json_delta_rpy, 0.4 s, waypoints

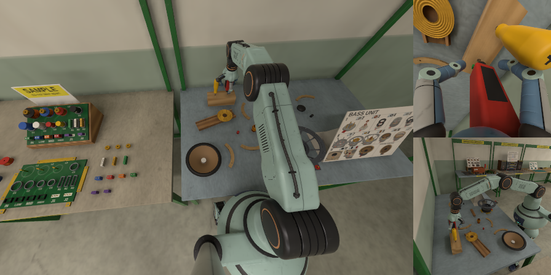R 729 -6 138, 16 -4 -99, 99 -2 16, 68, tips 0 -42 146, 36 20 146, -37 21 146. Base. Camera 34 203 751, 48 -5 -87, -10 -99 0

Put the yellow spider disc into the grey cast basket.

{"arm": {"position": {"x": -0.2, "y": 0.0, "z": 74.6}, "thumb": {"thumb_x": 0.0, "thumb_y": -0.1, "thumb_z": 0.0}, "index": {"index_x": 0.2, "index_y": 0.0, "index_z": -0.1}, "middle": {"middle_x": 0.3, "middle_y": -0.3, "middle_z": 0.0}}, "base": {"forward": 0.0, "left": -0.1, "turn_left": 0.0}}
